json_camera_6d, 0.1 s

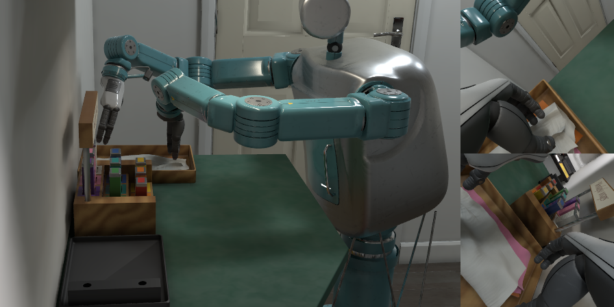R -317 -54 1746, -28 89 35, 5 38 -92, 70, tips 15 4 124, 21 89 125, 4 89 125. L -141 -6 1746, -3 94 33, 10 33 -94, 30, tips 15 -24 124, 21 -69 125, 4 -70 125. Base. Camera 1416, 4 -95 -32
{"right": {"position": [-0.317, -0.054, 1.746], "rotation": [0.957, 0.243, 0.157, 0.055, 0.382, -0.923], "gripper": 0.070, "thumb": [0.015, 0.004, 0.124], "index": [0.021, 0.089, 0.125], "middle": [0.004, 0.089, 0.125]}, "left": {"position": [-0.141, -0.006, 1.746], "rotation": [0.994, -0.002, 0.110, 0.105, 0.329, -0.939], "gripper": 0.030, "thumb": [0.015, -0.024, 0.124], "index": [0.021, -0.069, 0.125], "middle": [0.004, -0.070, 0.125]}, "base": [0.000, 0.000, 0.000]}

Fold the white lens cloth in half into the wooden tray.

{"right": {"position": [-0.317, -0.054, 1.746], "rotation": [0.957, 0.243, 0.157, 0.054, 0.382, -0.923], "gripper": 0.073, "thumb": [0.015, 0.002, 0.124], "index": [0.021, 0.091, 0.125], "middle": [0.004, 0.092, 0.125]}, "left": {"position": [-0.141, -0.007, 1.746], "rotation": [0.994, -0.003, 0.110, 0.105, 0.329, -0.938], "gripper": 0.034, "thumb": [0.015, -0.021, 0.124], "index": [0.021, -0.072, 0.125], "middle": [0.004, -0.073, 0.125]}, "base": [0.000, 0.000, 0.000]}
